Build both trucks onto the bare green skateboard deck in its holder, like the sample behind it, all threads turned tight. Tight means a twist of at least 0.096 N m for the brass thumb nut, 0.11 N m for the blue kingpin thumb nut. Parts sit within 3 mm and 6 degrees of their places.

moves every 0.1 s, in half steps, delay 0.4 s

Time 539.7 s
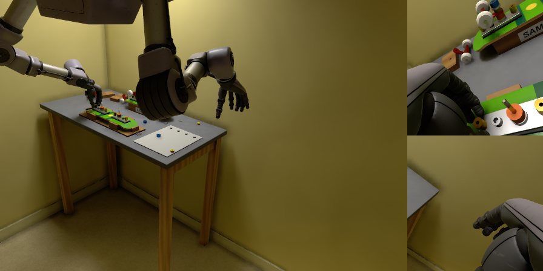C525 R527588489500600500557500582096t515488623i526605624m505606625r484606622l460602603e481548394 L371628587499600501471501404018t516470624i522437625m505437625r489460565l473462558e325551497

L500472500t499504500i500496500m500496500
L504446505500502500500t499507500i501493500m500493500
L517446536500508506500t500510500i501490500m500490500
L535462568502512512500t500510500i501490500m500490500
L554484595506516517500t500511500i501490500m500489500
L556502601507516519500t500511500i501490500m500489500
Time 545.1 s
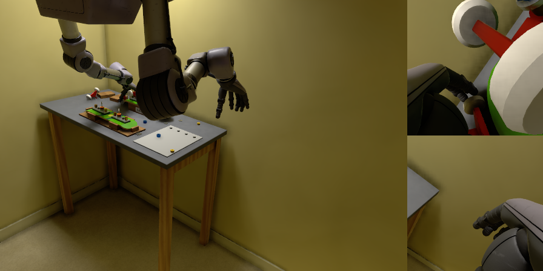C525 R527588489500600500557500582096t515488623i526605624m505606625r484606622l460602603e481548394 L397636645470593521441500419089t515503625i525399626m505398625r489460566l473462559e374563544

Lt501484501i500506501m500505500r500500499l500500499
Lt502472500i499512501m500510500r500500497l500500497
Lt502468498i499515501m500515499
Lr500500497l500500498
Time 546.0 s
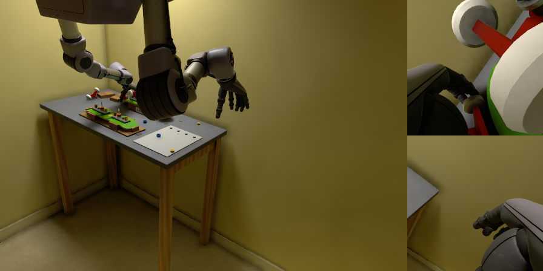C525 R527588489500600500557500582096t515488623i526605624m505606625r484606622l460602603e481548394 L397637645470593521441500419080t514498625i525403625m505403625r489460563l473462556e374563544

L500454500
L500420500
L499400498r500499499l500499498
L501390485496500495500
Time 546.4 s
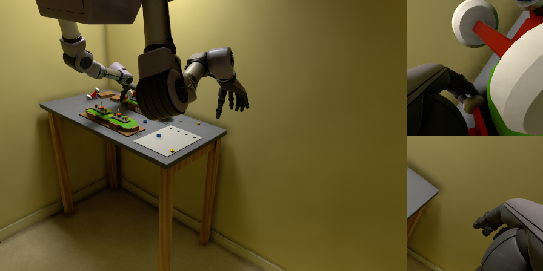C525 R527588488500600500557500582096t515488623i526605624m505606625r484606622l460602603e481548394 L397635645470593521441500419080t514498625i525403626m505403625r488460558l473462554e374563544

L504396464490500489500
L508420435485500482500r500499499l500499500
L512450410480500475500
L514478393476500470500
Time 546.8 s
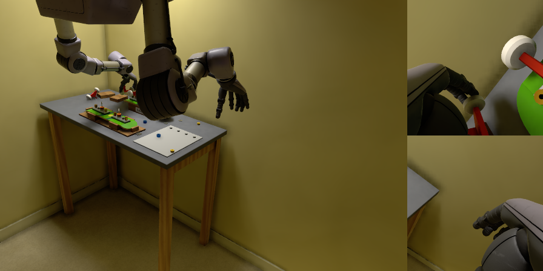C525 R527588489500600500557500582096t515488623i526605624m505606625r484606622l460602603e481548394 L397620645470593522441500419080t514498625i525403626m505403625r488458557l472461552e369564541

L515490390473500467500
L517496389473500467500
L517498388473500467500
L515500388473500467500
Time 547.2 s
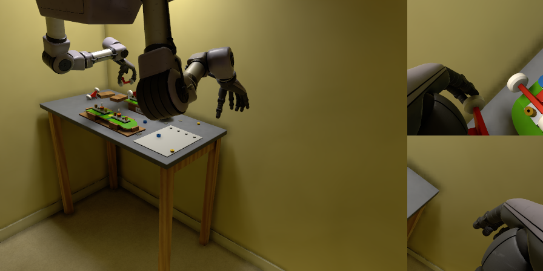C525 R527588488500600500557500582096t515488623i526605624m505606625r484606622l460602603e481548394 L400605627486599510441500419080t514498625i525403626m505403625r488457556l472460551e354564532

L515498388472500465500
L515498390473500467500
L517500388473500467500
L517500388473498467500
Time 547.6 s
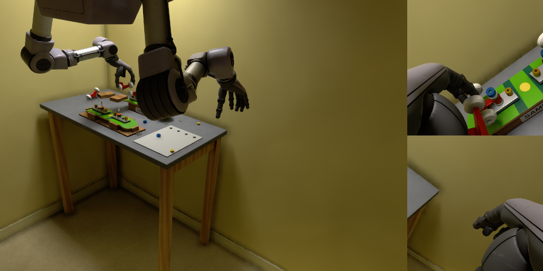C525 R527588489500600500557500582096t515488623i526605624m505606625r484606622l460602603e481548394 L404604607506600494441499420080t514498625i525403626m505403625r488457556l472460551e344562524

L515502388475498467500
L516510392475500467500
L515524395476500468500
L511540419480500475500
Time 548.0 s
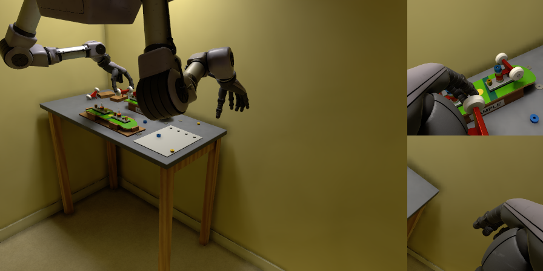C525 R527588489500600500557500582096t515488623i526605624m505606625r484606622l460602603e481548394 L408604584527593477440498420080t514498625i525403626m505403625r488457556l472460551e331556513

L506552451488498483500
L503542480
L502520493
hold
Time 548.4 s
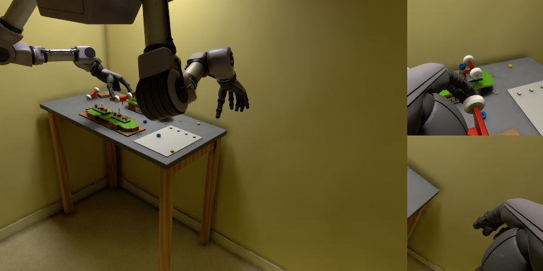C525 R527588488500600500557500582096t515488623i526605624m505606625r484606622l460602603e481548394 L412606562546581463440498420080t514498625i525404626m505403625r488457556l472460551e325551499

hold
L498500501498500501500t504470498
L498500501496500501500
L498500501494498500500
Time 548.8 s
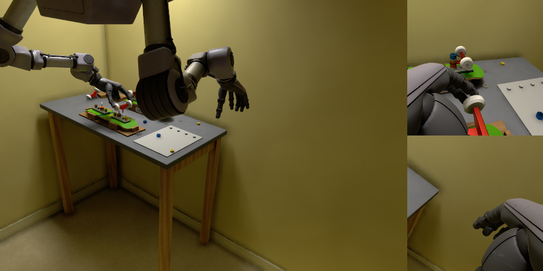C525 R527588489500600500557500582096t515488623i526605624m505606625r484606622l460602603e481548394 L413613557551577461440498420080t514498625i525404626m505403625r488457556l472460551e327551494

L498502501496496499500
L498504501
L500504500
L500506500
L500508500t501469497
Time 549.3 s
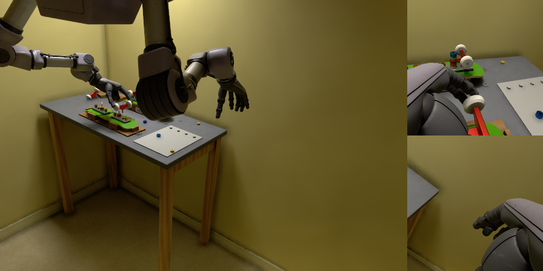C525 R527588489500600500557500582096t515488623i526605624m505606625r484606622l460602603e481548394 L412613557551576459441496420080t515498625i525403626m505403625r488457556l472460551e327551495

L500508500
L500510500
L500500500
hold
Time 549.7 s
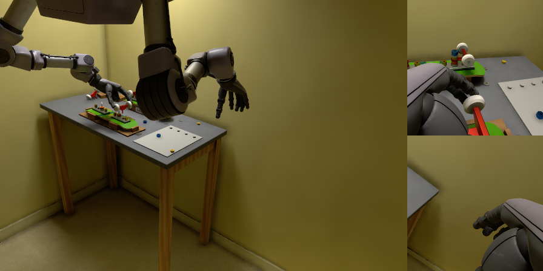C525 R527588489500600500557500582096t515488623i526605624m505606625r484606622l460602603e481548394 L412614557551575459442495419080t515498625i525403626m505403625r488457556l472460551e327552495

L498498501
hold
hold
hold
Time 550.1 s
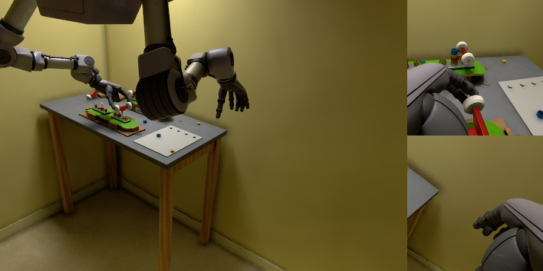C525 R527588488500600500557500582096t515488623i526605624m505606625r484606622l460602603e481548394 L412614557551576459442496419080t515499624i525404626m505404625r488457556l472460551e327552495

hold
L500494500
L500486500
L500488500
hold
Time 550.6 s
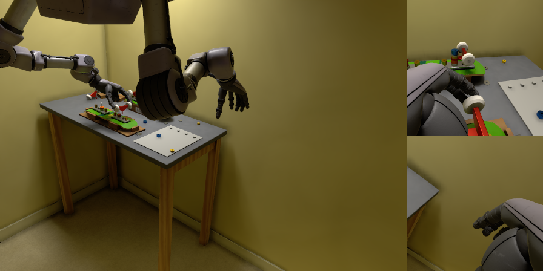C525 R527588489500600500557500582096t515488623i526605624m505606625r484606622l460602603e481548394 L412614557551576459442496419080t515499624i525404626m505404625r488457556l472460551e327552495

hold
hold
L500500500497500499500
L501502502496500495500
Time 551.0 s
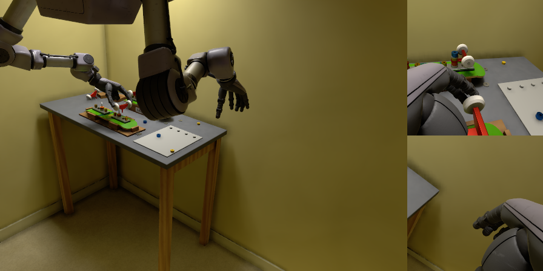C525 R527588489500600500557500582096t515488623i526605624m505606625r484606622l460602603e481548394 L412612557551576459442496419080t514498624i525404626m505403625r488457556l472460551e326551495

L501504502
L499506503
L500506500
L500506500
L500508500
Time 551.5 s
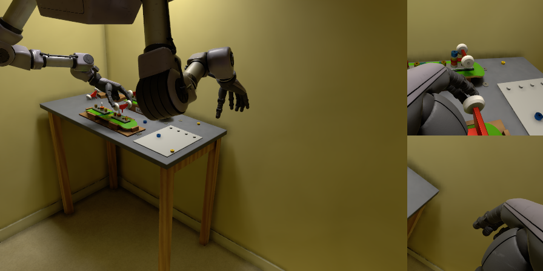C525 R527588489500600500557500582096t515488623i526605624m505606625r484606622l460602603e481548394 L412613557553574458442495419080t514498624i525404626m505403625r488457556l472460551e326551496

L500510500
L500510500
L500510500
L500510500
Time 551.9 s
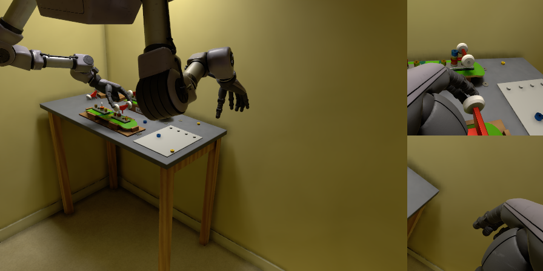C525 R527588489500600500557500582096t515488623i526605624m505606625r484606622l460602603e481548394 L412614557553574458442495419080t514498624i525404626m505403625r488457556l472460551e326551496

L500510500
L500510500
L500510500
L500510500
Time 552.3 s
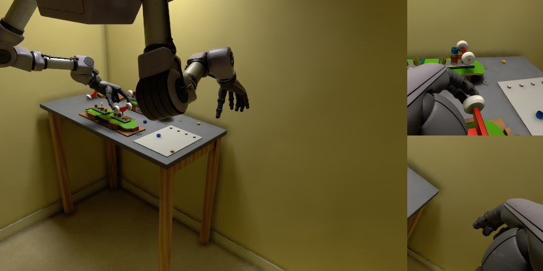C525 R527588488500600500557500582096t515488623i526605624m505606625r484606622l460602603e481548394 L412616557553574458442495419080t514498624i525404626m505403625r488457556l472460551e327552496

L500510500
L500510500
L500510500
hold
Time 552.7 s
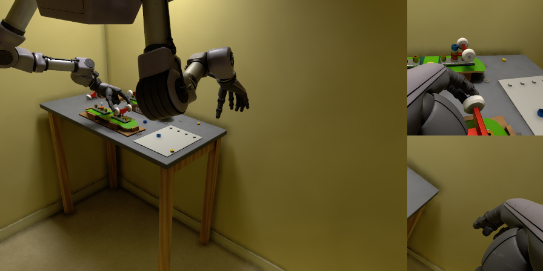C525 R527588489500600500557500582096t515488623i526605624m505606625r484606622l460602603e481548394 L412618557553574458442495419080t514498624i525404626m505403625r488457556l472460551e328553496

hold
hold
Lt502484500i500508501m500508500
Lt499500500i500501500m500501500
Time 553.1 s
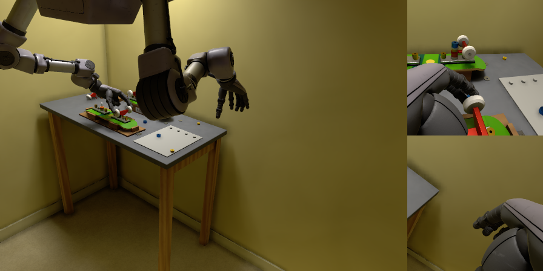C525 R527588489500600500557500582096t515488623i526605624m505606625r484606622l460602603e481548394 L412620557553574458442495419080t514498624i525404626m505403625r488457556l472460551e329554496

Lt500501500i500499500m500499500
hold
Lt501499500i500499500m500499500
Lt501500500i500499500m500499500
Lt500504500i500496500m500495500
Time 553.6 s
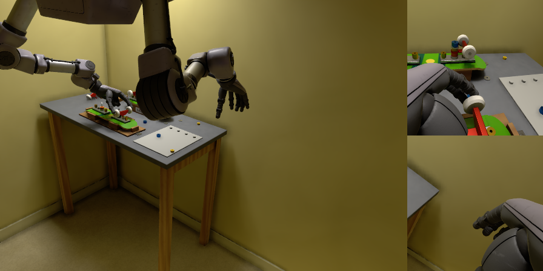C525 R527588489500600500557500582096t515488623i526605624m505606625r484606622l460602603e481548394 L412620558553574458442495419083t513501624i525403625m505402625r488457556l472460551e329554496

Lt501511499i501493499m500492500r500502505l500502504
Lt501511499m500494500r500503506l501503505
Lr500502507l501502506
Lt500501500r500500505l500501504
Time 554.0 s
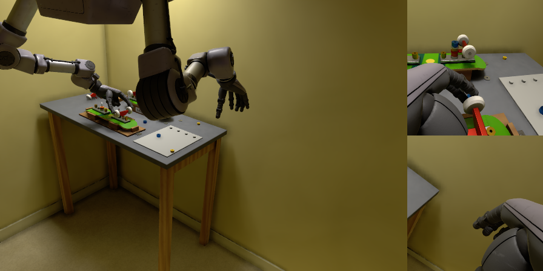C525 R527588489500600500557500582096t515488623i526605624m505606625r484606622l460602603e481548394 L412620557553574458442495419088t514502624i525400625m505399625r488457556l472460551e329554496

Lr500500504l500500503
L500486500
L500460500
L500428500
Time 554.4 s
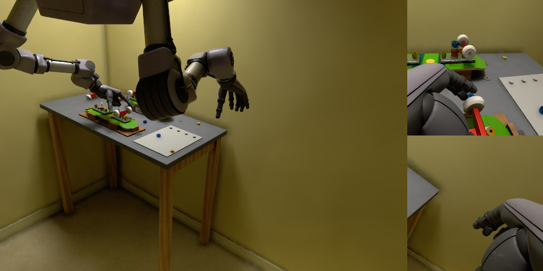C525 R527588489500600500557500582096t515488623i526605624m505606625r484606622l460602603e481548394 L412620557553574458442495419096t515513623i526394624m505394625r489460563l473463557e329554496

L500402500
L495414510499486504500
L487452528502466510500
L483492542501448515500
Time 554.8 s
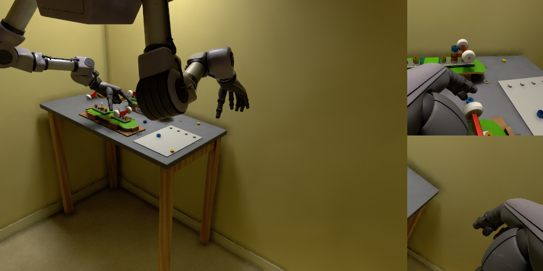C525 R527588489500600500557500582096t515488623i526605624m505606625r484606622l460602603e481548394 L412615558553574458442495419096t515512623i526394624m505394625r489460566l473462559e328553496

L482512549500440517500
L482522551498438518500
L482524549495440517500
L482524551494440517500
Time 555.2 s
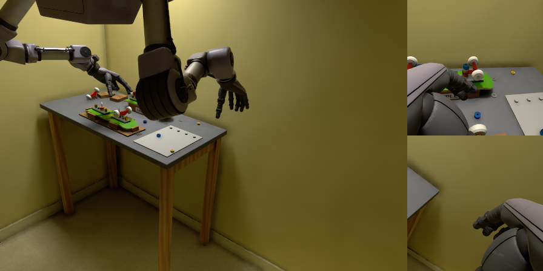C525 R527588489500600500557500582096t515488623i526605624m505606625r484606622l460602603e481548394 L411602562555577466454493411096t515512623i526394624m505394625r489460566l473462559e322547495

L481524552492438518500
L482526551491438516500
L483526553488440515500
L484526555486440514500
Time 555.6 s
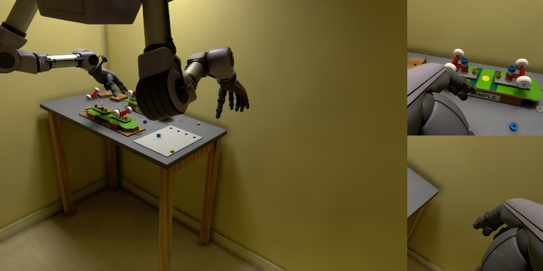C525 R527588488500600500557500582096t515488623i526605624m505606625r484606622l460602603e481548394 L407605573555582487496488401096t515512623i526394624m505394625r489460566l473462559e336554484

L484524555486440514500
L484524550485440512500
L487522545486446509500
L491516533489462506500
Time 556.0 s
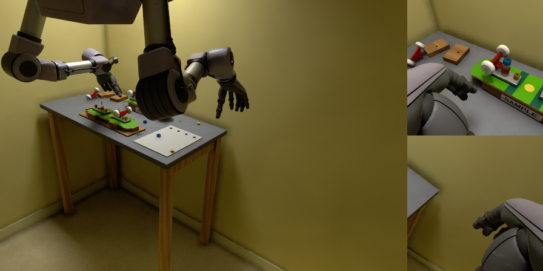C525 R527588488500600500557500582096t515488623i526605624m505606625r484606622l460602603e481548394 L402611585547588504542481411096t515512623i526394624m505394625r489460566l473462559e355562487

L495508517494482502500
hold
hold
hold
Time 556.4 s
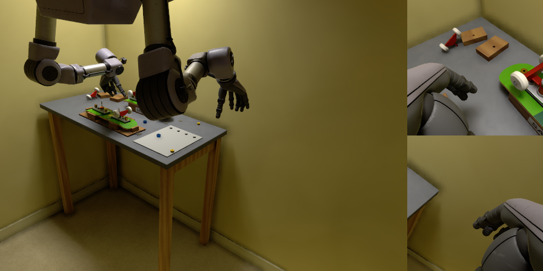C525 R527588489500600500557500582096t515488623i526605624m505606625r484606622l460602603e481548394 L399615595539591512572478434096t515512623i526394624m505394625r489460566l473462559e364567497

hold
B501501501
B506505510
B515512527
B525521546
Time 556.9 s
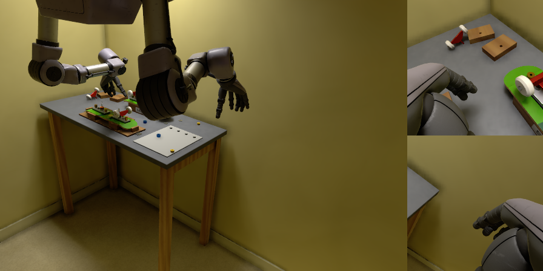C525 R527588489500600500557500582096t515488623i526605624m505606625r484606622l460602603e481548394 L399615595539591512573477436096t515512623i526394624m505394625r489460566l473462559e365567498

B533528559
B536531564
B535530562
B529525552
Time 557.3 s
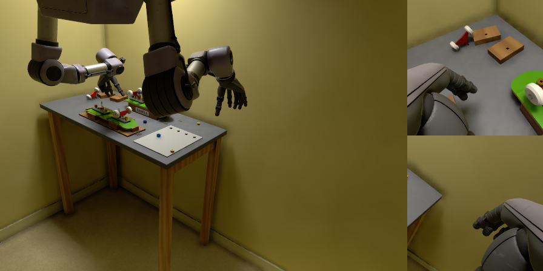C525 R526588502500600500551500586096t515488623i526605624m505606625r484606622l460602603e486548405 L390615600538591514577477441096t515512623i526394624m505394625r489460566l473462559e362567501

B520518538
B509508518
hold
hold
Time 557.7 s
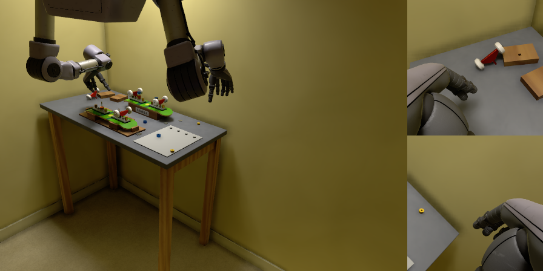C525 R517588536500600500537500593096t515488623i526605624m505606625r484606622l460602603e492548430 L369615612535591520586477454096t515512623i526394624m505394625r489460566l473462559e357567508

hold
hold
hold
L493502511496486500500
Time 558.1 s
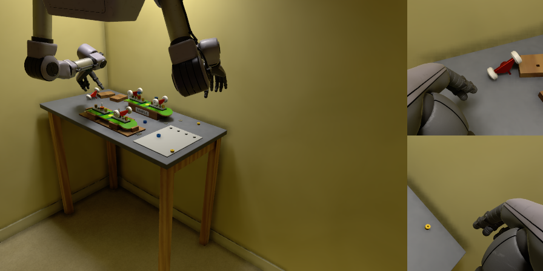C525 R514588545500600500533500594096t515488623i526605624m505606625r484606622l460602603e494548442 L361615614534591522588477458096t515512623i526394624m505394625r489460566l473462559e354567511

L486504523492472499500
L479506538488458497500
L475508542484450497500
L474510546484444495500
